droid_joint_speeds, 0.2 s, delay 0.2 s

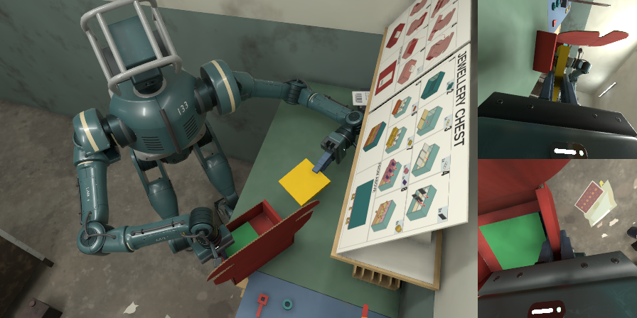R joints 75 18 -77 92 66 -94 63, 495 -24 39, 19 2 -98, 13 -99 0, 12. L joints -4 58 20 93 132 -82 13, 414 362 135, 33 -91 -23, 2 -24 97, 14. Torso joints 280. Base. Camera 882 -35 1041, -56 18 -81, 44 89 -11

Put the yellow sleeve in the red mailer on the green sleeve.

[0.00, -0.01, 0.00, 0.00, 0.00, 0.00, 0.00, 0.94, 0.24, 0.28, -0.50, 0.72, -0.37, 0.73, 0.55, 0.89, -0.001, 0.000, 0.000, 0.00]
